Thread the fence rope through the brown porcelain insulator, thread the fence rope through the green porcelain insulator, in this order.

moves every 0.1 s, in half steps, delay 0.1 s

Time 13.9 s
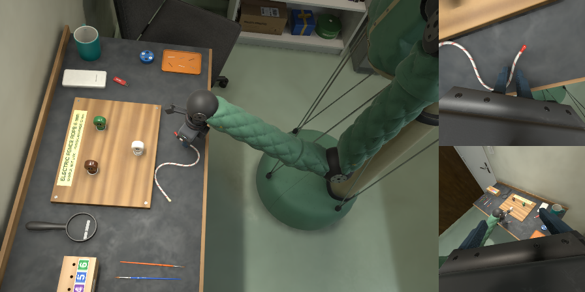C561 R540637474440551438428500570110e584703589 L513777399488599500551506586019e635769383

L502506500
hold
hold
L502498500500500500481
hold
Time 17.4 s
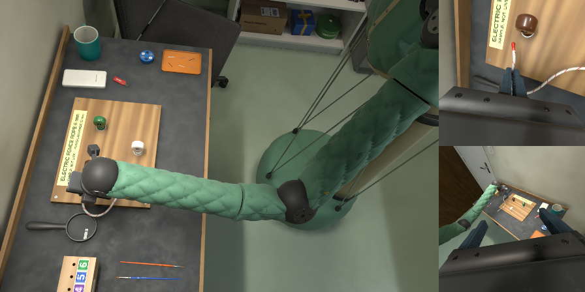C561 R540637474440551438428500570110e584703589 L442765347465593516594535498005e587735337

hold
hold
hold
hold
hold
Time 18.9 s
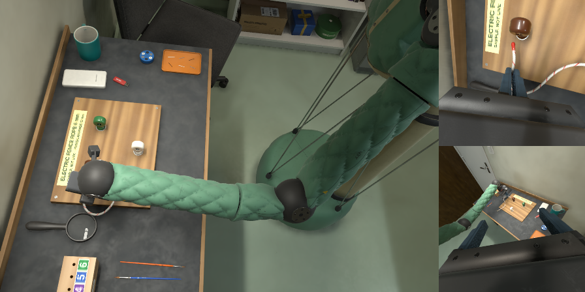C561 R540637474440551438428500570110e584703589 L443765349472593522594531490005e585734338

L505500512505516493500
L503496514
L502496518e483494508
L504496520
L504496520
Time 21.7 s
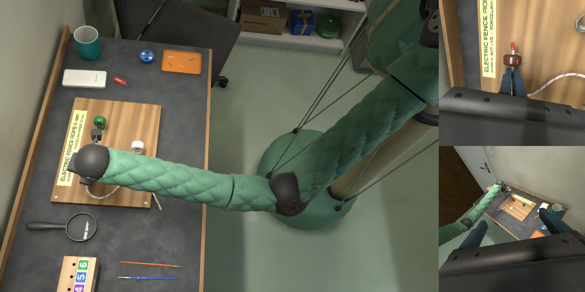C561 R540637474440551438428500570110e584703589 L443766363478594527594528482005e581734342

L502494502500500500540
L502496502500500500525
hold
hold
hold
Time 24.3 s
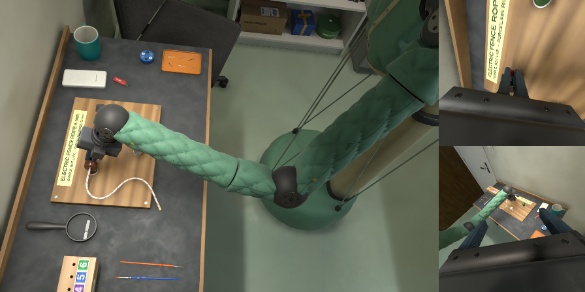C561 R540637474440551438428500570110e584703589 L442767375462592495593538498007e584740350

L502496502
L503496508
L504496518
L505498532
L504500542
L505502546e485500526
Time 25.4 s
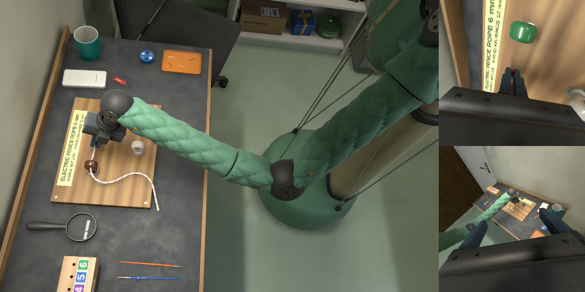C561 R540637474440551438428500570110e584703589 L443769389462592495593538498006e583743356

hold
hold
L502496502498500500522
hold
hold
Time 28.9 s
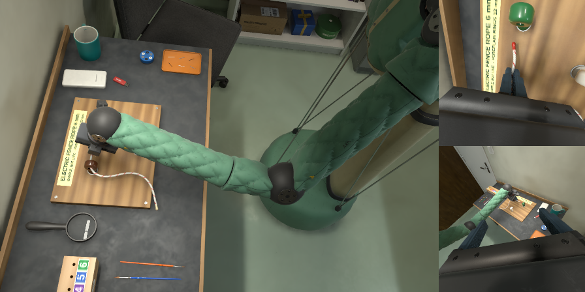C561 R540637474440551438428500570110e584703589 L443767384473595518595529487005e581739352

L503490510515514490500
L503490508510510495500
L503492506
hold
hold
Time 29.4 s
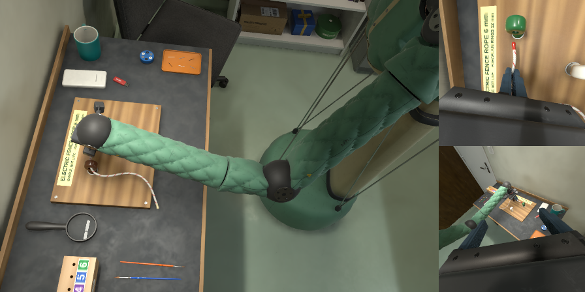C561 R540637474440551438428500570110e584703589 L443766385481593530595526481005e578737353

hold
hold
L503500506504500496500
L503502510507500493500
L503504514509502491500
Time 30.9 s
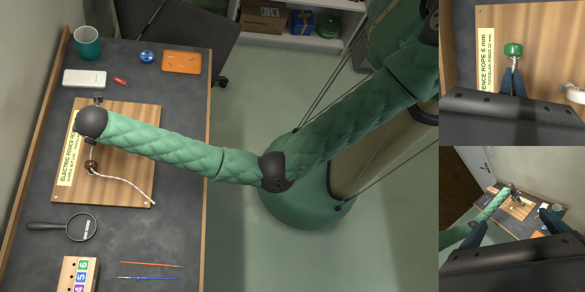C561 R540637474440551438428500570110e584703589 L444768397487592536596521481005e575738359

L502496524
hold
L503496506
hold
hold
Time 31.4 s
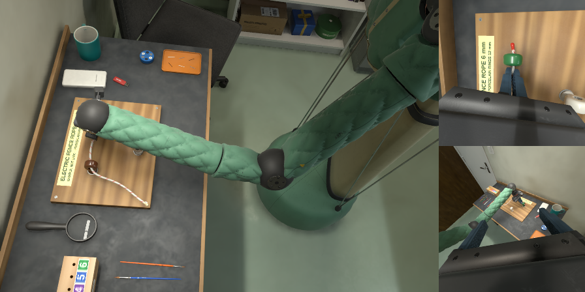C561 R540637474440551438428500570110e584703589 L444768401487592536596521481005e575739362

hold
hold
hold
hold
hold
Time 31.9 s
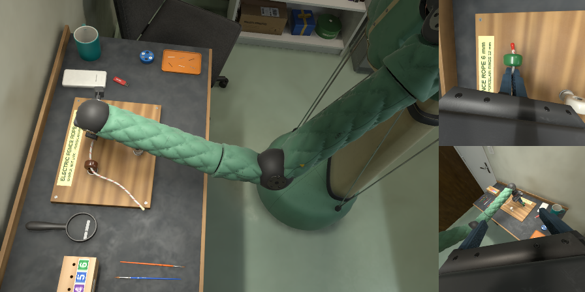C561 R540637474440551438428500570110e584703589 L444768401487592536596521481005e575739362

hold
hold
hold
hold
hold
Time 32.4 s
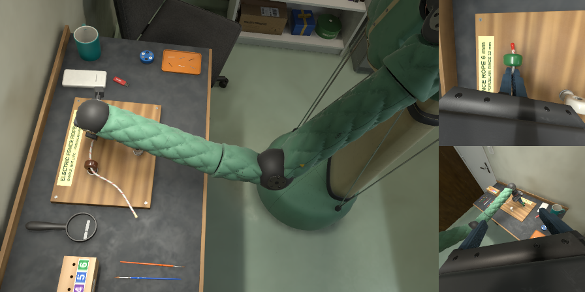C561 R540637474440551438428500570110e584703589 L444768401487592536596521481005e575739362

hold
hold
hold
hold
hold
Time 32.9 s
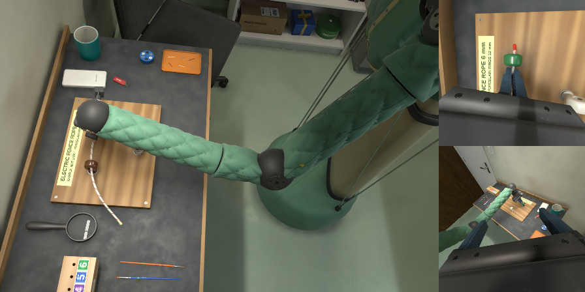C561 R540637474440551438428500570110e584703589 L444768401487592536596521481005e575739362

hold
L502496502500500500540
L502496502500500500540
L502496502500500500540
L502496502500500500534
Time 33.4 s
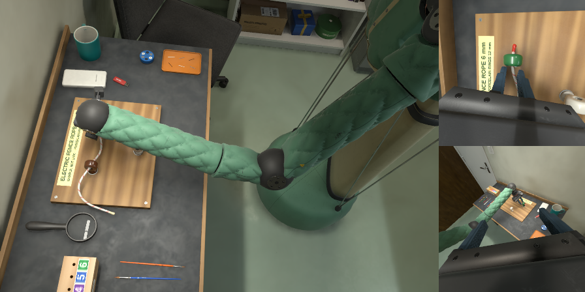C561 R540637474440551438428500570110e584703589 L444768401487592536596521481044e575739362

hold
hold
hold
L503496506496498502500
L503496512493494507500
L502496520487488509500
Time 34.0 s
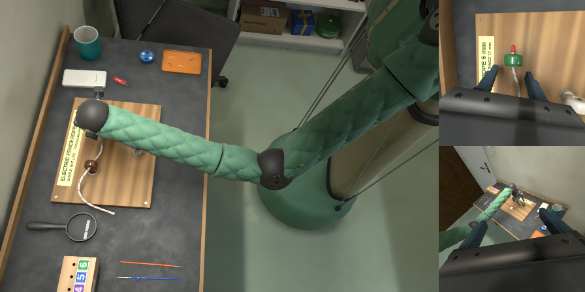C561 R540637474440551438428500570110e584703589 L444768401486593535596521482057e575739362

L501496528481482514500
L502496536476478517500
L504498538474478519500
L502496536476478519500
L501496528479482514500e496504521
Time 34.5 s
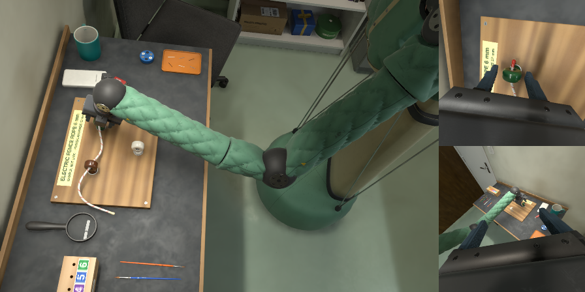C561 R540637474440551438428500570110e584703589 L444768408471594516595531492057e579743365

L502496520485488510500
L501496510491494507500
L503496506
hold
hold
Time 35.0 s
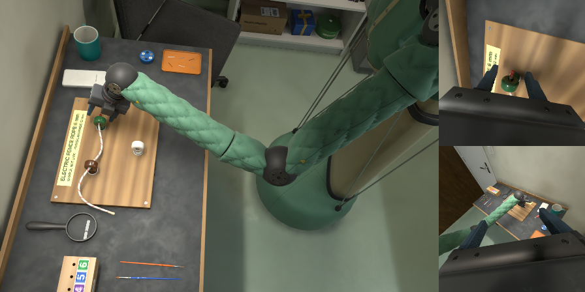C561 R540637474440551438428500570110e584703589 L444768413462592501592538497057e580744367

L504496502500500500460
L502496502500500500460
L502496502500500500460
L502496500500500500460
L502498500500500500466
hold
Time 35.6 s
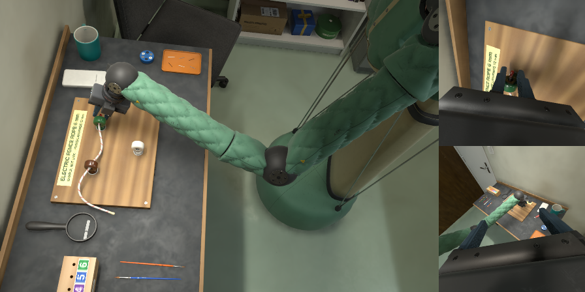C561 R540637474440551438428500570110e584703589 L444768413462592502592538497007e580744367

L502496502
L503496508
L504496518
L503498532
L503498544
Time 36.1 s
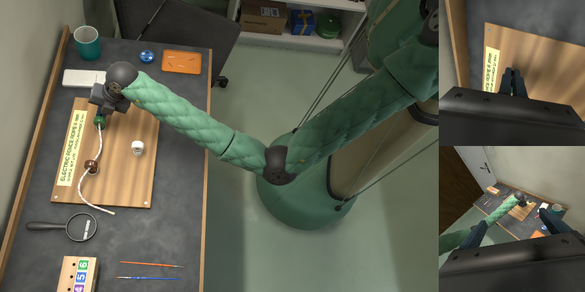C561 R540637474440551438428500570110e584703589 L444768414462592502592538497006e580745368

L503500552
L504502558
L502504556e482496538
L502508560e480496540
L503508548
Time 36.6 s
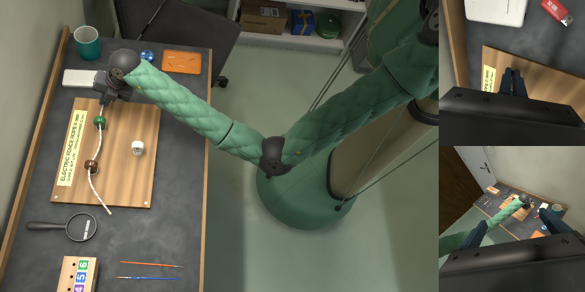C561 R540637474440551438428500570110e584703589 L444769429462592501592538497006e578745378

L504506536
L504500518
hold
hold
hold
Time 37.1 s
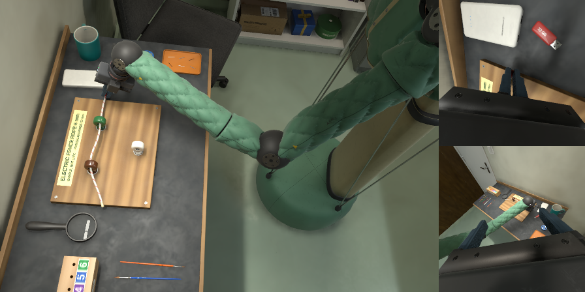C561 R540637474440551438428500570110e584703589 L444771435462592501592538497006e578746381

hold
hold
hold
L500498498
hold
hold
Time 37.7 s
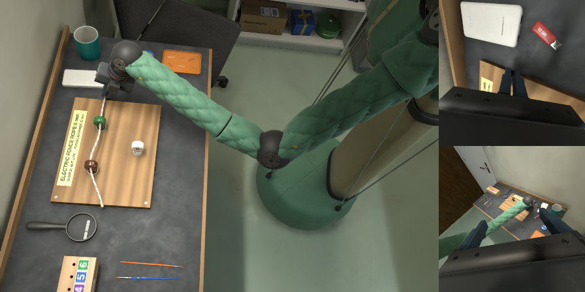C561 R540637474440551438428500570110e584703589 L444771435462592502592538497006e577746381

hold
L504496500500500500518
hold
hold
hold
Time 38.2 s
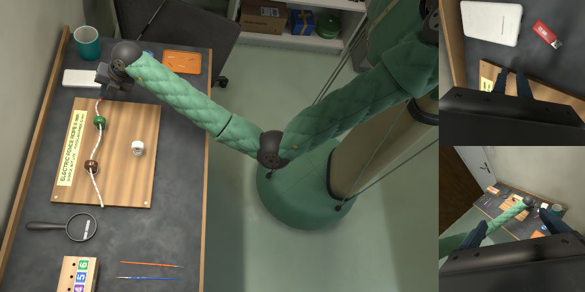C561 R540637474440551438428500570110e584703588 L444771435462592502592538497024e578746381

L502494502
L506488501
L510476501500500500509
L518458498
L524442500500500500523
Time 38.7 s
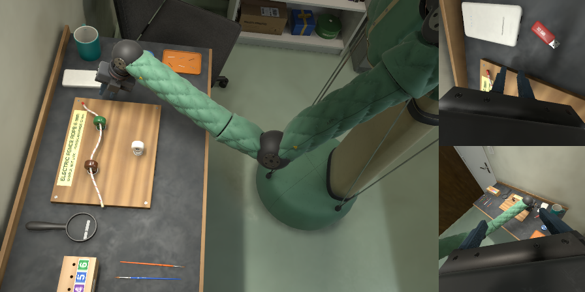C561 R540637474440551438428500570110e584703588 L446768435462592502592538497024e578746380

L532426499504500500500e491492493
L534418501506502499510e491490491
L532426501506502497500e490492497
L526440501504502498503
L516458500
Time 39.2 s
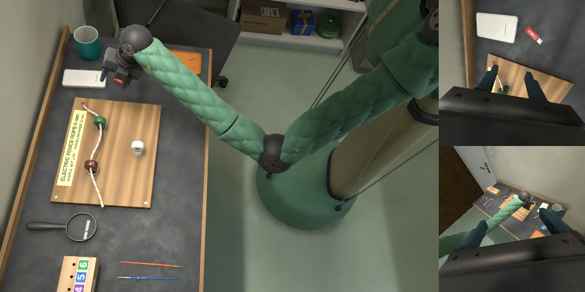C561 R540637474440551438428500570110e584703589 L453751435462593505593538498057e578746377

L510474499502502500500
L506488499
hold
hold
hold
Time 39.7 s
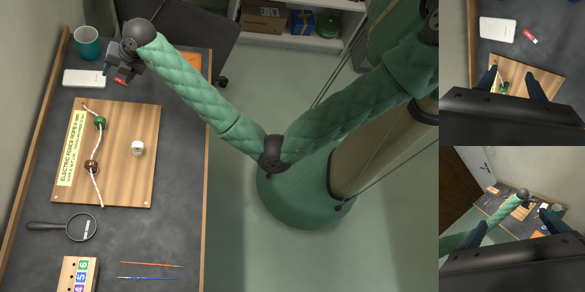C561 R540637474440551438428500570110e584703589 L455746435463593507593537497060e578745377

hold
hold
hold
hold
hold
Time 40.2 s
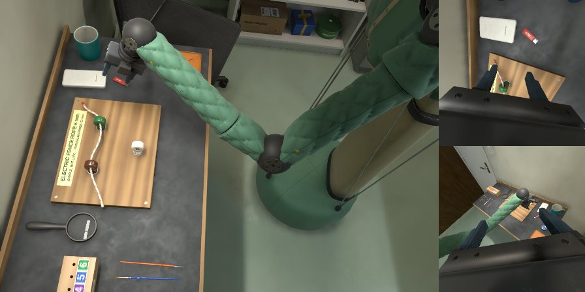C561 R540637474440551438428500570110e584703589 L455746435463593507593537497060e578745377

hold
hold
hold
hold
hold
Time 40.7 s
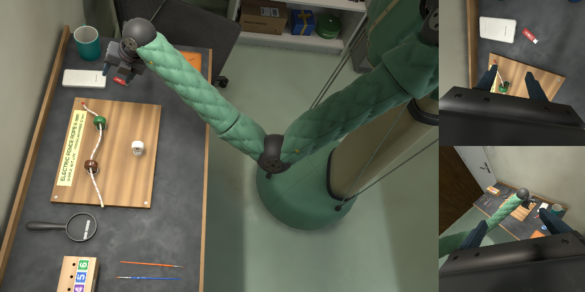C561 R540637474440551438428500570110e584703589 L455746435463593507593537497060e578745377

done
